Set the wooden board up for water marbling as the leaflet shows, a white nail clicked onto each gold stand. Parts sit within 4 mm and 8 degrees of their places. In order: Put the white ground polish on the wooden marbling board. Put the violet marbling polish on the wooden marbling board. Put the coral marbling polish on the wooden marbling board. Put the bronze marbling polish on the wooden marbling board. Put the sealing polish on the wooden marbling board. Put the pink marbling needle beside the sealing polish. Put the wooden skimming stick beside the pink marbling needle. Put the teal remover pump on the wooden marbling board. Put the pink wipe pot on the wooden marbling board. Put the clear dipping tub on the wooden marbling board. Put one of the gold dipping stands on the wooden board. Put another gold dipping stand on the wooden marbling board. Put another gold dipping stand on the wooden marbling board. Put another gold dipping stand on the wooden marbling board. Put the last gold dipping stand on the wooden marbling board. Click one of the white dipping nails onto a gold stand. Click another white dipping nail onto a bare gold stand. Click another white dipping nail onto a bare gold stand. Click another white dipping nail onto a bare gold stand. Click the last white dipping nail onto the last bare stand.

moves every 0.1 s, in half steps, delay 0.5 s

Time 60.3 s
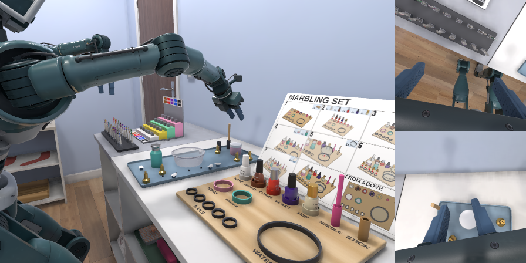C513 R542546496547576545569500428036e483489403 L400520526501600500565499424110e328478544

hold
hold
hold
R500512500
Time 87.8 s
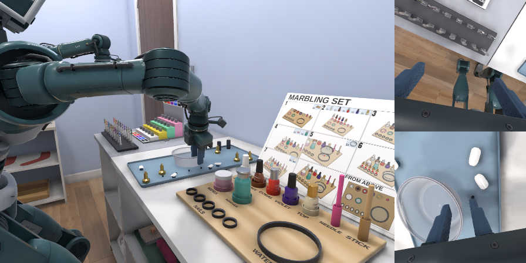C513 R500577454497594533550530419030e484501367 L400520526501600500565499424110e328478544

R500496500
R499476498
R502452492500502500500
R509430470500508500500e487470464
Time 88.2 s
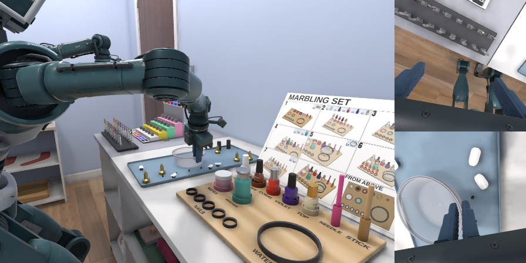C513 R500577454497594533550530419007e484501367 L400520526501600500565499424110e328478544

R515420444500514500500e479476439
R524426417500522500500e469490421
R530442400500526500500
R533456392500530500500
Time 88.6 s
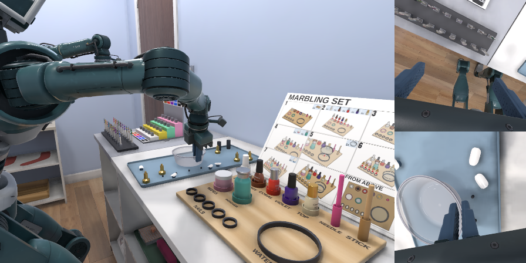C513 R500575454497594533550530419007e484500366 L400520526501600500565499424110e328478544

R533466385498530501500
R534474382498530501500
R536480381498532501500
R537484378498532501500
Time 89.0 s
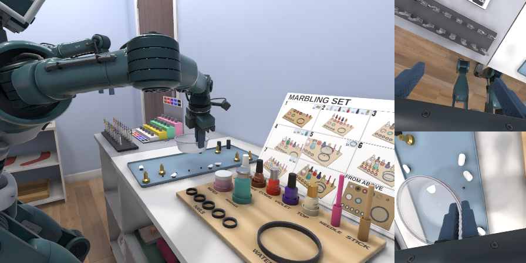C513 R503559443501594534541530414007e480496354 L400520526501600500565499424110e328478544

R535488379498532501500
R537490378500532500500
R535492379500532500500e452534465
R537496378498532501500e457530471
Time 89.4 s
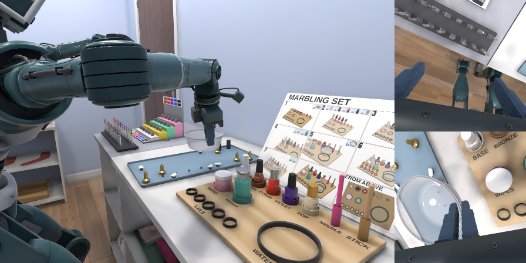C513 R510551420508594533522531407007e469501336 L400520526501600500565499424110e328478544

R536500381498532501500e463524477
R535506379498532501500e467520481
R534510382500532500500e472518486
R534520382500532500500e478512489
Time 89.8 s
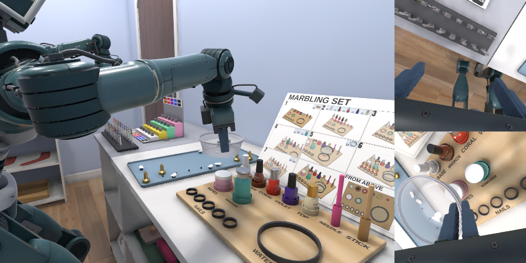C513 R517548394515594530499531405007e457507324 L400520526501600500565499424110e328478544

R533534387500530500500e482510492
R529552401500526500500e486512494
R525568419499522498500
R516570450499514498500
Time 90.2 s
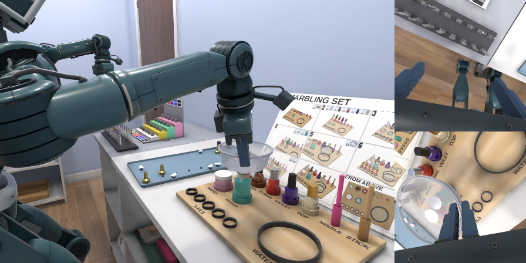C513 R525548368521594526477530408007e449513319 L400520526501600500565499424110e328478544

R508560477
R503536494
R502512499
R500500500500502500500
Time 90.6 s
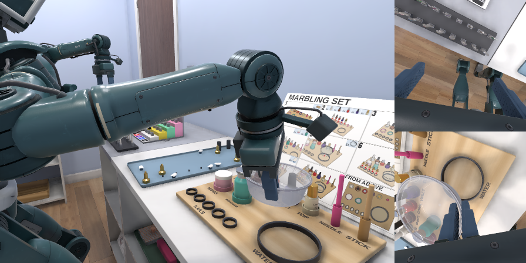C513 R532555344525594521457531415007e445516317 L400520526501600500565499424110e328478544

hold
hold
R502512504497500499500
R502522504
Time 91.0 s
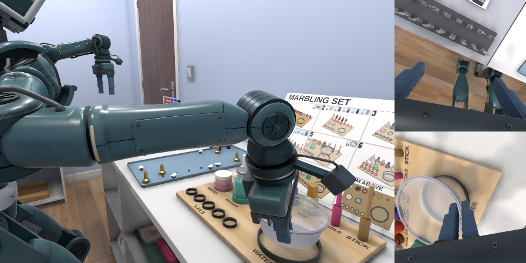C513 R534567337527594519452530418007e444516317 L400520526501600500565499424110e328478544

R502524504
R500520500
R500518500
R500516500e501508502
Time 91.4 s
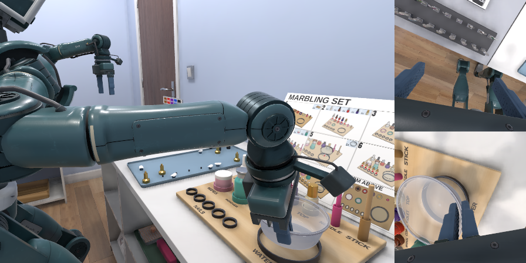C513 R534567336527594519451530418007e444516317 L400520526501600500565499424110e328478544

R500510500
hold
hold
R500502500498500501523
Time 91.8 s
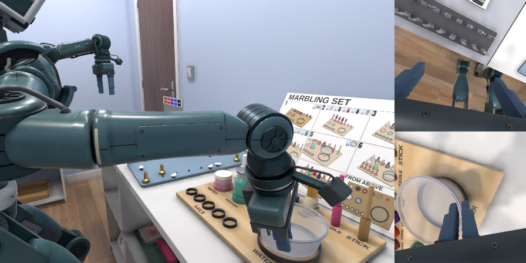C513 R534572337528594517451529418007e444516317 L400520526501600500565499424110e328478544

hold
hold
hold
hold
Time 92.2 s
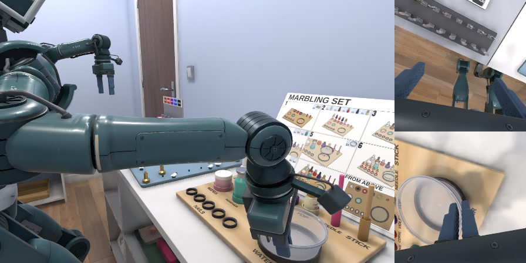C513 R534574337528594518452530418007e444517317 L400520526501600500565499424110e328478544

hold
R498484496
R494458492
R483444502
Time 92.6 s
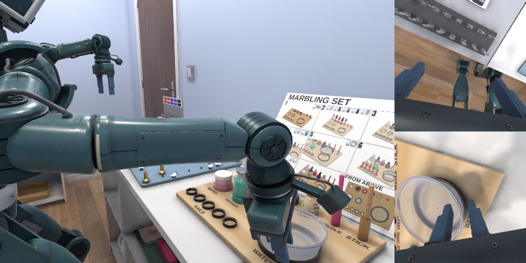C513 R534574337528595517451529417029e445517317 L400520526501600500565499424110e328478544

R469448528496500500500
R455466560493500499500e479506491
R444486587491500500500e480508493
R438498604491500500500e492504498
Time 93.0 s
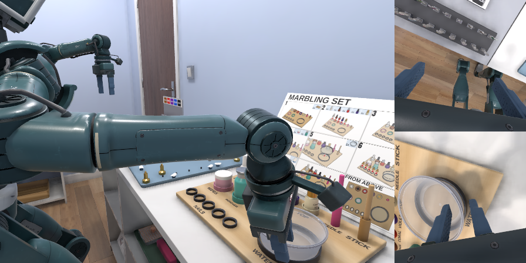C513 R534572337528595517451529417030e444517317 L400520526501600500565499424110e328478544

R434506610489500501500e505494502
R435510612489500501500e520490507
R436510614492500502500
R437508611492500502500
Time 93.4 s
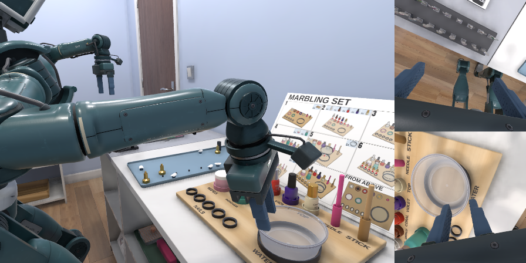C513 R526563345528595514452526417030e440517315 L400520526501600500565499424110e328478544

R437508611491500500500
R436508614491500500500
R437508611492500502500
R435508612492500502500
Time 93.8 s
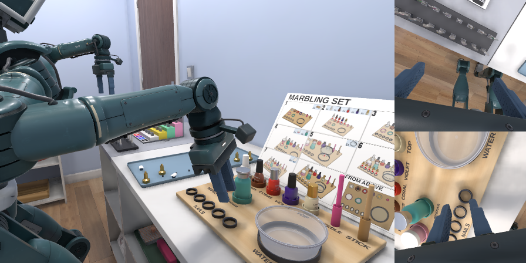C513 R512564369528596506451519415030e440516315 L400520526501600500565499424110e328478544

R435508612492500502500
R435508612492498502500e593448627
R434508615491498500500
R436506614491500500500
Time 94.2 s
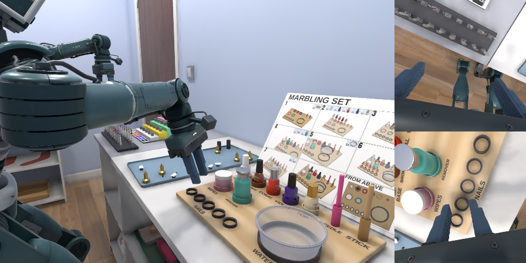C513 R499565393527596499451513414030e454509322 L400520526501600500565499424110e328478544

R434508610492500502500
R444510594494498501500e526484638
R460516569496498502500e511494601
R477514542498500501500e504502559
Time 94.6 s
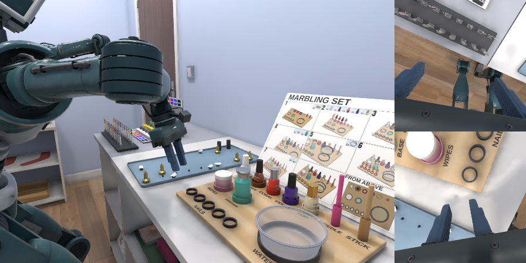C513 R485567417526596493452506413030e474500343 L400520526501600500565499424110e328478544

R492508518e502502524
hold
hold
hold
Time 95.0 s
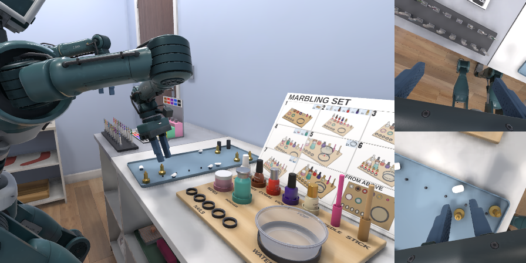C513 R472569438527595486452501412030e485494377 L400520526501600500565499424110e328478544

hold
R499518498
R499536498
R499540498
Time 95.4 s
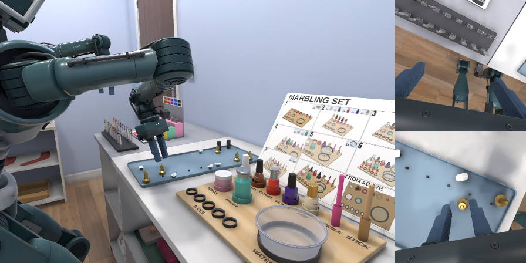C513 R470571442526595486452500412030e486494385 L400520526501600500565499424110e328478544

R500534500
R500520500
R500506500
hold
hold
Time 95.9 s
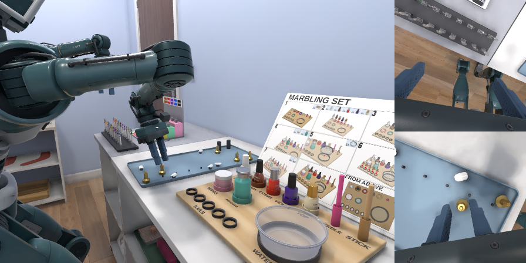C513 R470575441526595486452500412030e486496385 L400520526501600500565499424110e328478544

R500500500500500500470
hold
hold
hold
hold
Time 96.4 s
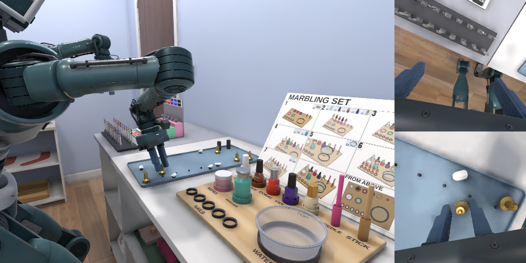C513 R470579441526595486452500412030e486498386 L400520526501600500565499424110e328478544

hold
R503488496
R506466490500502500500
R520456469500506500500
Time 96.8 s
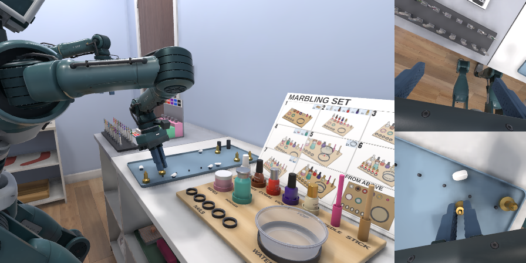C513 R470579441526595486452500412012e486498386 L400520526501600500565499424110e328478544

R541460437500514500500e491480416
R557474408498520501500e483490384
R568488393498522501500e472508379
R569498392499524498500e464518381
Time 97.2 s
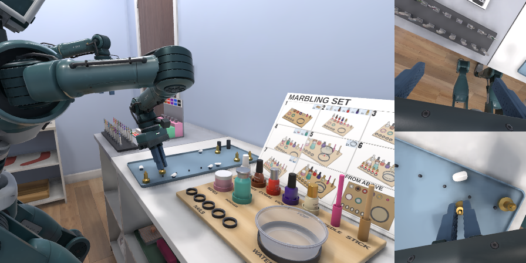C513 R470577441526595486452500412011e486498386 L400520526501600500565499424110e328478544

R569500395499524498500
R559506407497520499500
R543514432497514499500
R526514459499508498500
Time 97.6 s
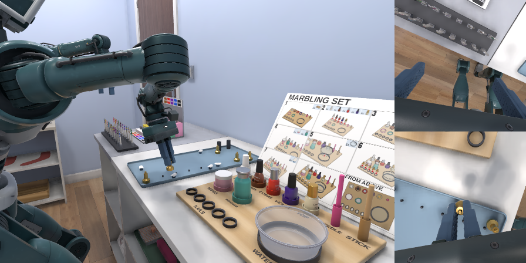C513 R480570426524596483443500418011e484494369 L400520526501600500565499424110e328478544

R510506485
hold
hold
R500500500
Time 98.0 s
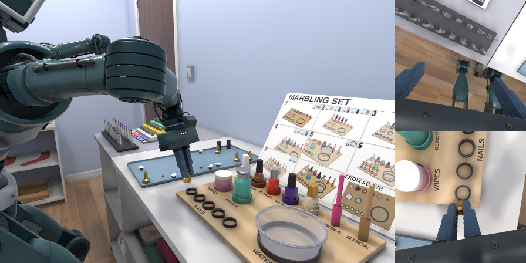C513 R493571405521595479431500428011e475499345 L400520526501600500565499424110e328478544

R500502500
R498508501
R499514503498500501500
R499520503
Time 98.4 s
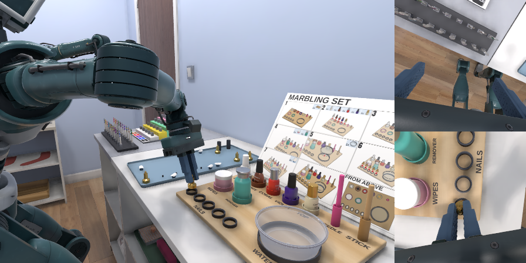C513 R495572402521595479429500429011e473501341 L400520526501600500565499424110e328478544

R498522501
R498514501
hold
hold
R500502500501500502517
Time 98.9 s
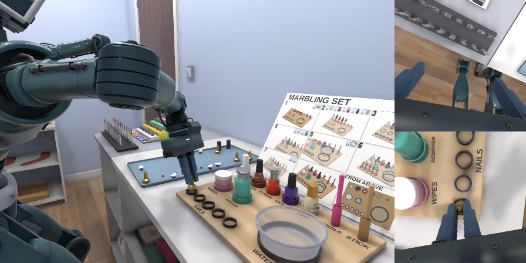C513 R495574402521595478429500430011e474501342 L400520526501600500565499424110e328478544

hold
hold
hold
R500496500
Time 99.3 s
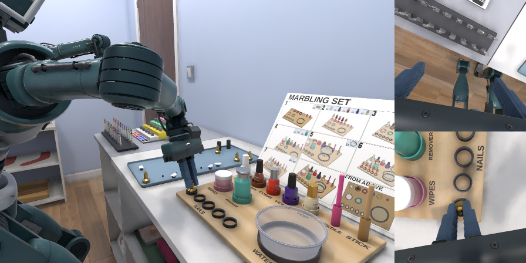C513 R495576402521595478429499429011e474501343 L400520526501600500565499424110e328478544

R501472502500498500500
R507446510500494500500
R524438537500480500500
R544450565500464500500e525468546
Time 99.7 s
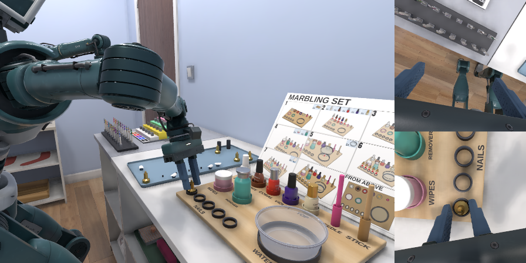C513 R495577402521595478429499429028e474501343 L400520526501600500565499424110e328478544

R557470585500452500500
R564486595500446500500
R566502598500444500500
R568508602500442500500
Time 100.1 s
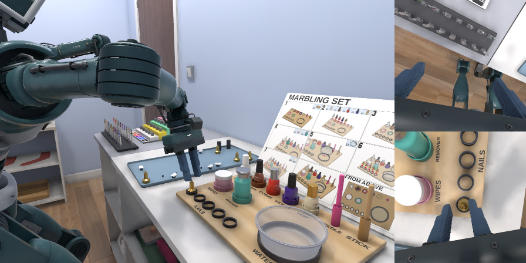C513 R496569404521595479432499427028e474501342 L400520526501600500565499424110e328478544

R566512603500442500500e522496579
R566512603503442501500e517500579
R565512601503442501500e514506581
R565514599502442499500e509514581
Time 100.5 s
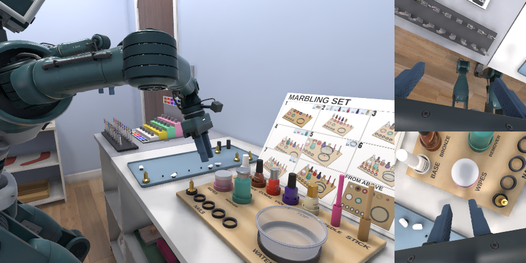C513 R509563422527595488462499408028e480495354 L400520526501600500565499424110e328478544

R563514600502444499500
R561514597503446501500
R549520578503454501500
R536524554502468499500
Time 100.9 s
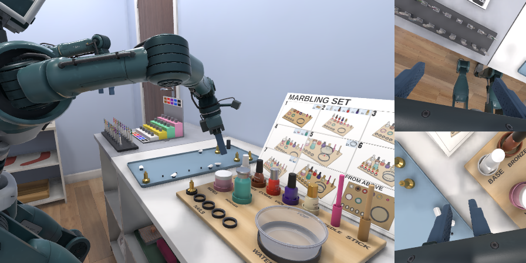C513 R524566444529596500504499400028e485494372 L400520526501600500565499424110e328478544

R519518526502484499500
R506508508
hold
R500500500499500498500
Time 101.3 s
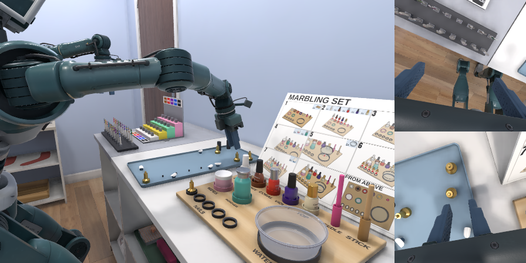C513 R537568464526596512543500409028e486498391 L400520526501600500565499424110e328478544

hold
R500504500
R498518496
R498534496
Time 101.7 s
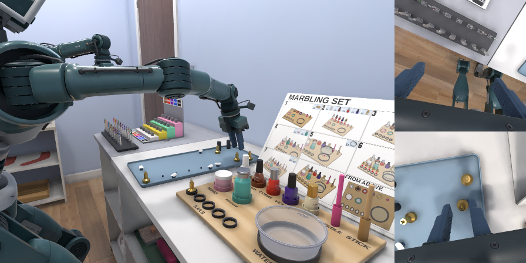C513 R540571470525596516552501415028e485503400 L400520526501600500565499424110e328478544

R498538496
R500534500
R500520500
hold
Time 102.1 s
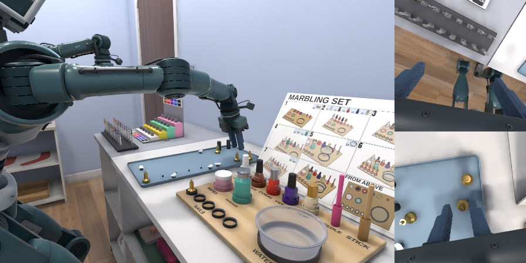C513 R540571470525595515552500415028e485503400 L400520526501600500565499424110e328478544

hold
R500498500500500500472
hold
hold
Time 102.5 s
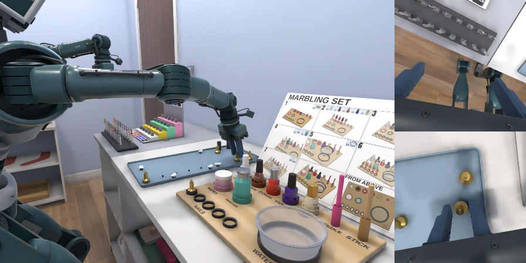C513 R540579469525596515552500415028e485506400 L400520526501600500565499424110e328478544

hold
hold
hold
R500496500
R497476495
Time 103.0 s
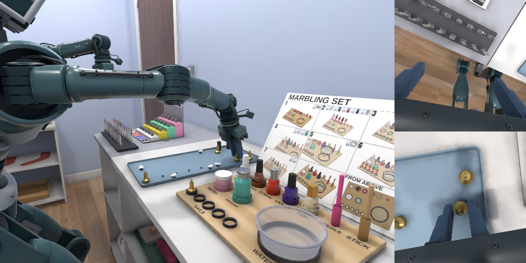C513 R540579469525596515552500415019e485507401 L400520526501600500565499424110e328478544

R491454482500498500500
R475446450500496500500
R458450418500494500500
R448462394500490500500
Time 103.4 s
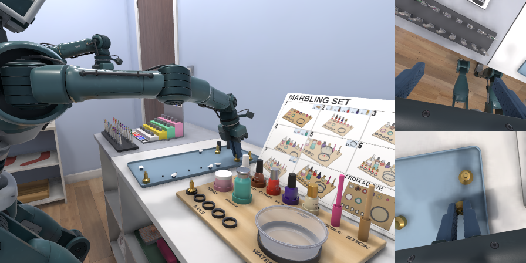C513 R540579469525596515552500415011e485507401 L400520526501600500565499424110e328478544

R441474386498490501500e484478364
R440480384499490503500e472490367
R440482384499490503500e462500373
R441484382498490501500
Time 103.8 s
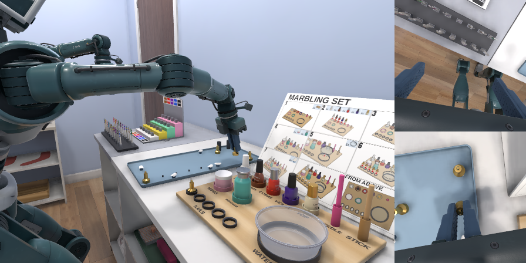C513 R536570462526595516554500416011e486501392 L400520527501600500565499424110e328478544

R440486380498490501500
R441490382498490501500
R441500382498490501500
R440518384498490501500
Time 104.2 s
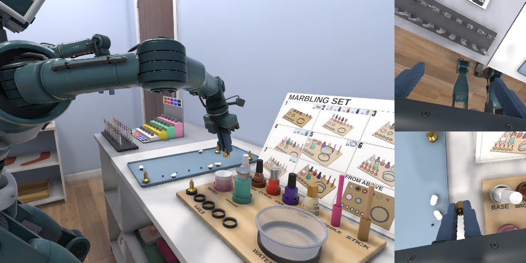C513 R523564438524595518560500420011e483497363 L400520526501600500565499424110e328478544

R447536397498492501500
R465550430498494501500e434528454
R482554462e466516479
R493536483e488506495
